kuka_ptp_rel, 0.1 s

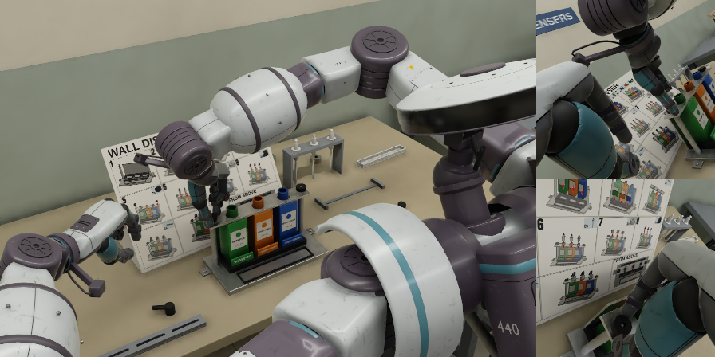R joints 142 -8 -99 93 87 -109 144, 602 254 957, -1 -1 -100, 68 -74 0, 11, tips 19 37 153, 23 82 155, 9 55 78. L joints 121 116 -87 125 154 -38 -69, 504 452 1014, 42 -41 -81, -57 57 -59, 4, tips 21 -41 153, 24 -76 155, 8 -54 93. Torso joints 317. Base. Camera -383 575 1671, 77 -36 -52, -43 -90 -2

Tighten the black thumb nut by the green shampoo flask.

R: PTP_REL {A1 -0.75, A2 2.75, A3 1.35, A4 3.49, A5 -4.71, A6 3.69, A7 -9.38}
R: GRIP(13.8)
R: SET_middle({middle_x 0.0, middle_y 0.0, middle_z 2.1})
L: PTP_REL {A1 0.03, A2 0.08, A3 0.44, A4 0.01, A5 0.01, A6 -0.18, A7 0.30}
L: GRIP(4.4)
SET_torso({t1 -3.1})
